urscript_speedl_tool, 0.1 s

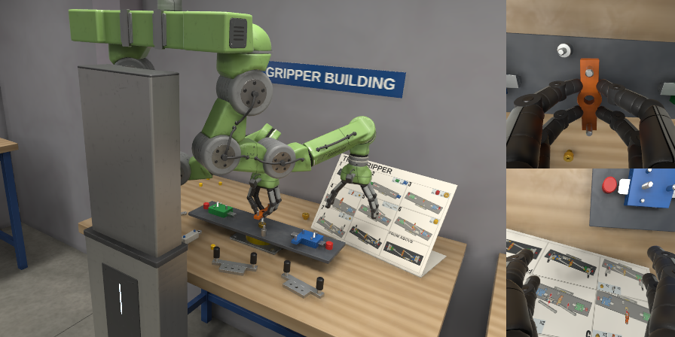R 339 524 1204, 0 100 0, -88 0 47, 126, tips 18 -74 147, 18 74 147, -18 74 147, -18 -74 147. L 57 573 1264, 0 100 0, -85 0 52, 14, tips 19 14 146, 18 -17 146, -18 -16 146, -18 14 146. Base. Camera 1534, 1 32 95, 100 -4 0

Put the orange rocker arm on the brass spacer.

speedl(in_tool([0.000, 0.000, 0.000, 0.00, 0.00, 0.00]), a=5) # right
rq_move(0) # right
set_thumb([0.000, 0.000, 0.000]) # right
set_index([0.000, 0.000, 0.000]) # right
set_middle([0.000, 0.000, 0.000]) # right
set_ring([0.000, 0.000, 0.000]) # right
speedl(in_tool([0.000, 0.000, 0.000, 0.00, 0.00, 0.00]), a=5) # left
rq_move(254) # left
set_thumb([0.000, 0.000, 0.000]) # left
set_index([0.000, 0.000, 0.000]) # left
set_middle([0.000, 0.000, 0.000]) # left
set_ring([0.000, 0.000, 0.000]) # left
set_base([0.000, 0.000, 0.00])
